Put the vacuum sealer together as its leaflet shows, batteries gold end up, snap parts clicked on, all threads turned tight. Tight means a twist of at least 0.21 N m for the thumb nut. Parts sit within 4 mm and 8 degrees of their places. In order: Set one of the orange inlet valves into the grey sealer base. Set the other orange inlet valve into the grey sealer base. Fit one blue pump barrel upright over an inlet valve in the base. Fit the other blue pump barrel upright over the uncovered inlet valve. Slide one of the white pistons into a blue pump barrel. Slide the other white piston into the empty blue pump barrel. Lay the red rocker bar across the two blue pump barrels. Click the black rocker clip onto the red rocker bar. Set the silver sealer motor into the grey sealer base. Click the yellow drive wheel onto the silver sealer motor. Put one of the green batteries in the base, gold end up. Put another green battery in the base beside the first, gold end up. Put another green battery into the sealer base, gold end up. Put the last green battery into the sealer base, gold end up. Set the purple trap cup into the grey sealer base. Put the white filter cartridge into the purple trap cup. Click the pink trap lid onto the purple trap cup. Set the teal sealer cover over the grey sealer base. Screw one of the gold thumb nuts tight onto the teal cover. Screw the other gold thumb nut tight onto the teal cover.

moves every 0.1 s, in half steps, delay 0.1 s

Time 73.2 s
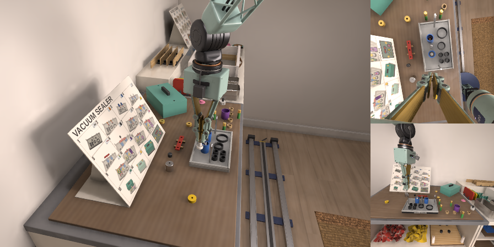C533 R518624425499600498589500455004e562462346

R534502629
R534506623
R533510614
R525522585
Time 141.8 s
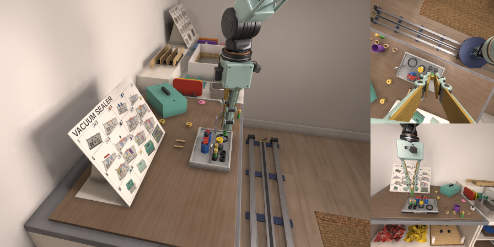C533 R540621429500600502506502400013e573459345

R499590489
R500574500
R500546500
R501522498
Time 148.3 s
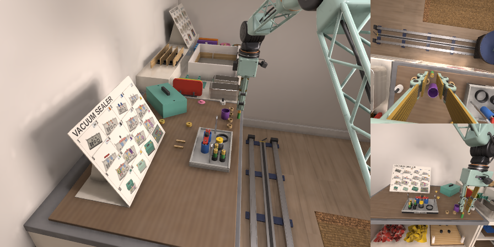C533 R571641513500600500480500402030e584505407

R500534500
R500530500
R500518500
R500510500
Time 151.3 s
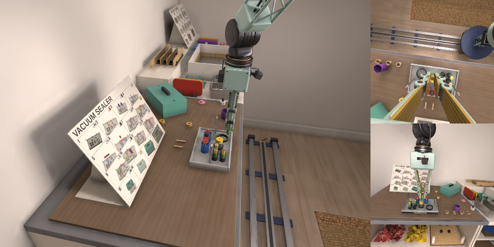C533 R544627442500600502480502402013e572464356

R486538464
R493542488
R499536498
R500524500
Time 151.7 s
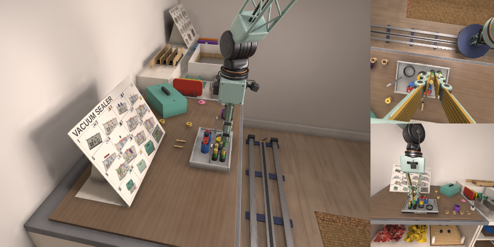C533 R541635435500600500480500402013e570466359

R499514502
R500508500
R500506500
hold
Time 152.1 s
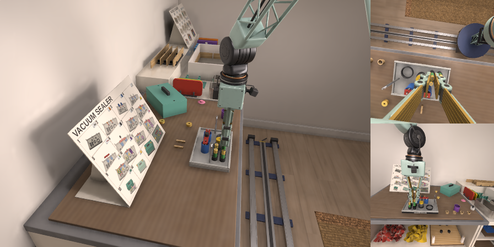C533 R541638435500600500480500402013e569467360

hold
hold
R500504500
R500506500
R500508500
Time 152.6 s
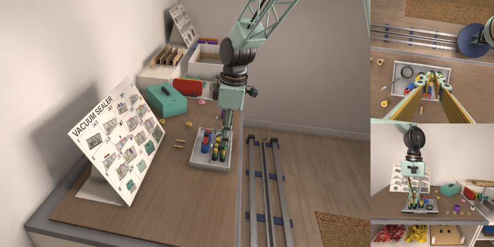C533 R541638435500600500480500402013e569467360

R500506500
R500508500
R500510500
hold
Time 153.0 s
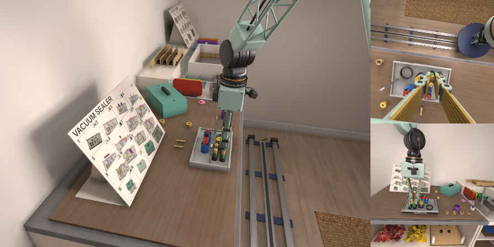C533 R541640435500600500480500402013e569468362

hold
hold
hold
R500510500
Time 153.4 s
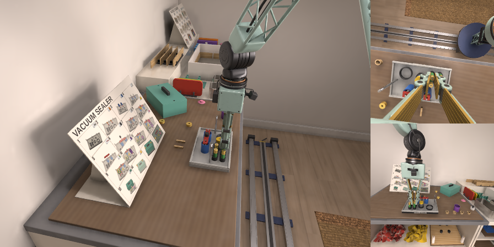C533 R541641435500600500480500402013e569468362

R500520500
R500518500
R500508500500500500510
R500504500500500500506
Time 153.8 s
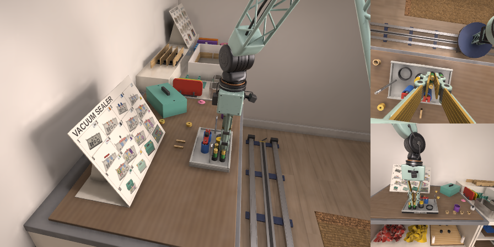C533 R541643435500600500480500402013e568469363

hold
hold
hold
hold
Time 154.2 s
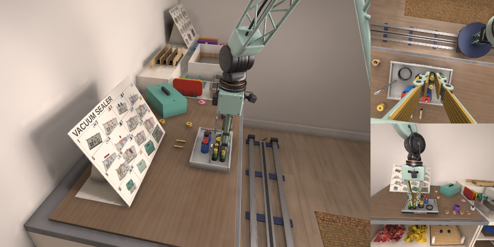C533 R541644436500600500480500402019e568469364

hold
hold
hold
R500490500
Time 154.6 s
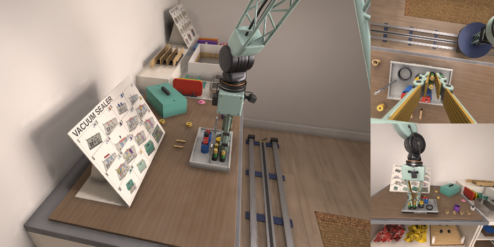C533 R541644436500600500480500402019e568469364

R500476500
R501458498
R501452502500500500539
R504460522
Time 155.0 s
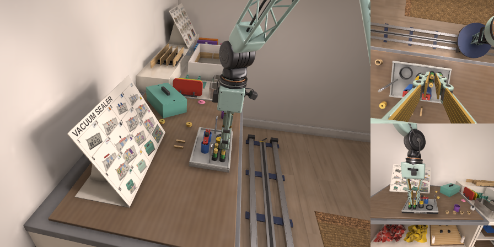C533 R541639435500600500480500402019e569467361

R507474546
R511488574
R516494599
R518500614
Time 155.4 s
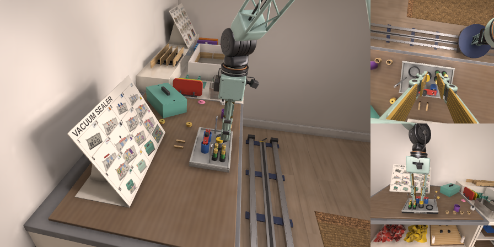C533 R543632446500600500480499402049e571470366

R521502619
R520502621
R522504623
R522502623
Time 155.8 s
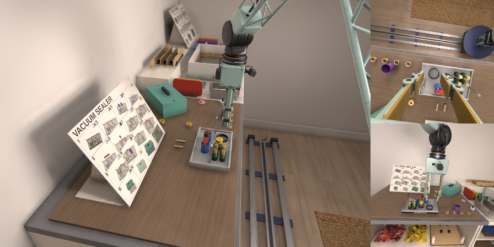C533 R546632468500600498480498402058e572478378

R522502623
R520502621
R519504618
R519510610
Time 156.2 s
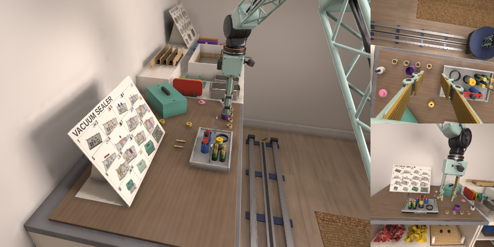C533 R551632496500600497480497402058e574495397

R516518593
R509530561
R505540531
R503540511
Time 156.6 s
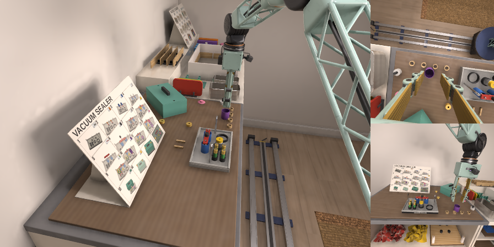C533 R554635511500600497480497402058e575506406

R501532504
R500520500
R500512500
hold
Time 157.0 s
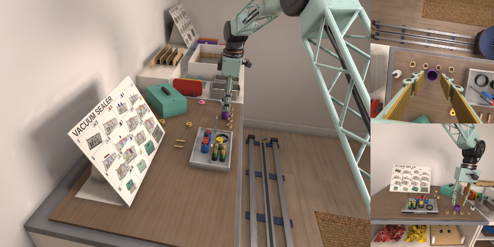C533 R554642513500600499480499402058e575508408

hold
hold
R498512499
R498524499
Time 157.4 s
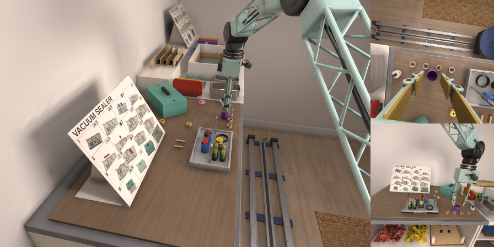C533 R554643513500600500480500402058e574508408

R498532499
R500530500
R500520500
R500510500
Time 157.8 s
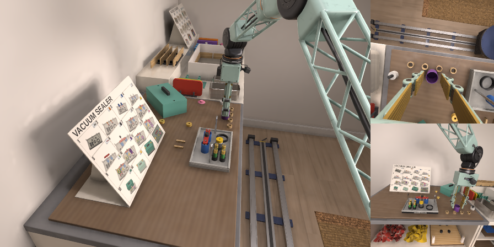C533 R554649513500600500480500402058e574511410

hold
R500500500502500501480
hold
R500498500500500500500
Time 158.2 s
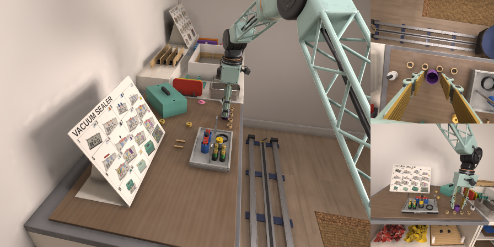C533 R554649513500600500480500402054e574510410

R500500500
hold
hold
R500500500500500500497
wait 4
R500486500
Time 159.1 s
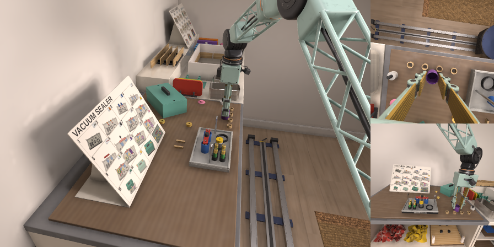C533 R554649513500600500480500402041e574510410

R501472498
R503460490
R507460477
R514464446
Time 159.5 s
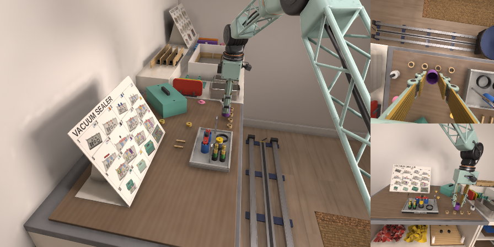C533 R554642510500600500480500402041e575506406

R519468414
R517476388
R508480377
R485480376
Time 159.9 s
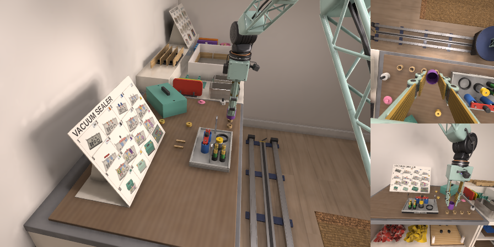C533 R558637490499600502480502402041e577488391

R462482384
R444486395
R437492410
R449502435
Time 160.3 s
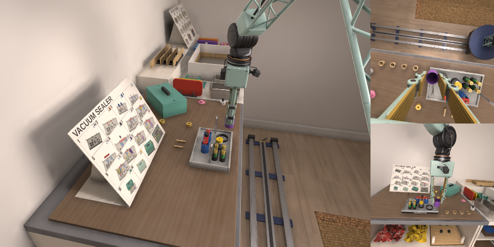C533 R548634467500600503480502402041e573477376

R466514459
R485526481
R493528494
R498524501
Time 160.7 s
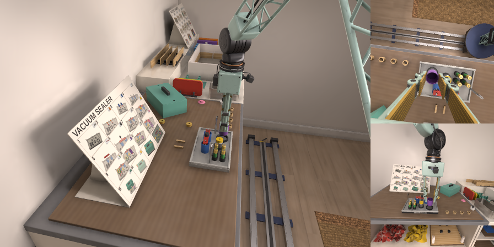C533 R544638462500600501480501402041e570477375

R499514502
R499506502
R500504500
hold
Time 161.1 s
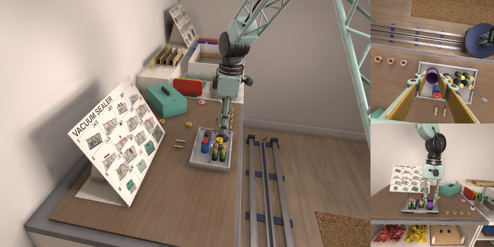C533 R544640462500600500480500402041e570478377

R500502500
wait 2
R500504500
R500506500
R498508499
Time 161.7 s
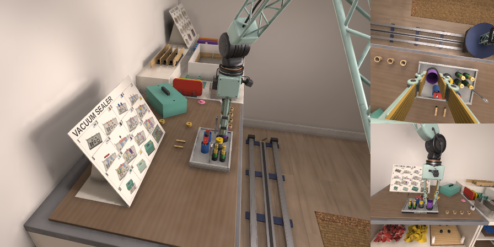C533 R544641462500600500480500402041e570479377

R500506500
R500508500
R500510500
hold
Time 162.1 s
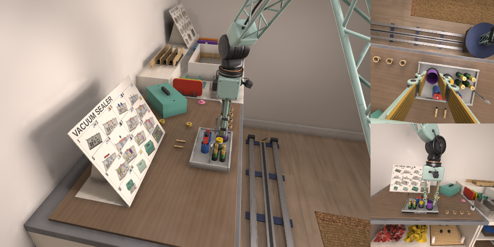C533 R543643462500600500480500402041e569479378

hold
hold
R500504500
R500510500
R500510500
